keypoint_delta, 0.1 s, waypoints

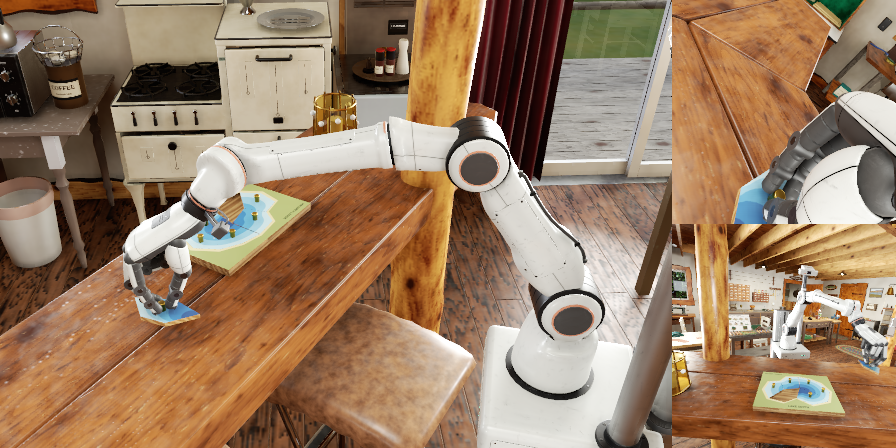R -322 792 940, -3 100 -3, -99 -4 -14, 3, tips 21 53 177, 34 77 178, 9 78 178, -14 58 81, -31 59 73. Base. Camera 895, 0 55 83, 100 0 0

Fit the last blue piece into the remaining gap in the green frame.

R518483660498500493508501511t501512496i498493497m500495497r499503498l500501499 B500500500
